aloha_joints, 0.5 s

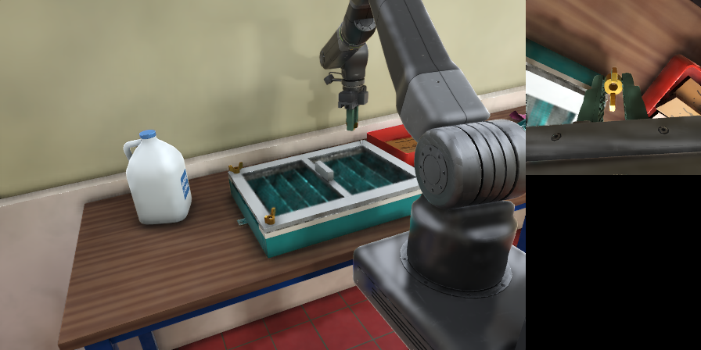R joints 11 60 55 0 64 -46, 689 -190 113, 0 0 -100, 56 -83 0, 18. Torso joints 448. Base. Camera -301 420 533, 86 -25 -45, -33 -94 -9
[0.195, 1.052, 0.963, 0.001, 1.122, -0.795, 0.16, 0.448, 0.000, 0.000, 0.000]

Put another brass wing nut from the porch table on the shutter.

[0.208, 0.945, 1.207, 0.005, 0.988, -1.784, 0.00, 0.448, 0.000, 0.000, 0.000]
